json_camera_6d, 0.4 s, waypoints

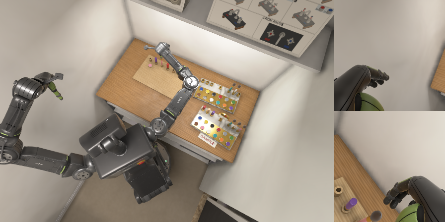R -37 -423 1336, 1 32 95, 12 -94 32, 34, tips 15 22 124, 23 71 125, 6 71 125, -10 40 66, -21 39 59. L -521 -110 852, 1 32 95, 47 83 -29, 96, tips 15 12 123, 21 -106 124, 4 -106 125, -13 -107 122, -28 -104 102. Base. Camera 1304, 0 -32 -95
{"right": {"position": [-0.037, -0.423, 1.336], "rotation": [-0.993, -0.111, 0.044, 0.119, -0.940, 0.319], "gripper": 0.034, "thumb": [0.015, 0.022, 0.124], "index": [0.023, 0.071, 0.125], "middle": [0.006, 0.071, 0.125], "ring": [-0.010, 0.040, 0.066], "little": [-0.021, 0.039, 0.059]}, "left": {"position": [-0.521, -0.110, 0.852], "rotation": [0.881, -0.450, 0.145, 0.473, 0.834, -0.286], "gripper": 0.096, "thumb": [0.015, 0.012, 0.123], "index": [0.021, -0.106, 0.124], "middle": [0.004, -0.106, 0.125], "ring": [-0.013, -0.107, 0.122], "little": [-0.028, -0.104, 0.102]}, "base": [0.000, 0.000, 0.000]}

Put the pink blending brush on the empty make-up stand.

{"right": {"position": [-0.041, -0.425, 1.337], "rotation": [-0.993, -0.113, 0.041, 0.120, -0.942, 0.313], "gripper": 0.035, "thumb": [0.015, 0.023, 0.124], "index": [0.023, 0.071, 0.125], "middle": [0.006, 0.071, 0.125], "ring": [-0.010, 0.040, 0.066], "little": [-0.021, 0.039, 0.059]}, "left": {"position": [-0.519, -0.110, 0.852], "rotation": [0.881, -0.450, 0.145, 0.472, 0.834, -0.285], "gripper": 0.096, "thumb": [0.015, 0.012, 0.123], "index": [0.021, -0.106, 0.124], "middle": [0.004, -0.106, 0.125], "ring": [-0.013, -0.107, 0.122], "little": [-0.028, -0.104, 0.102]}, "base": [0.000, 0.000, 0.000]}
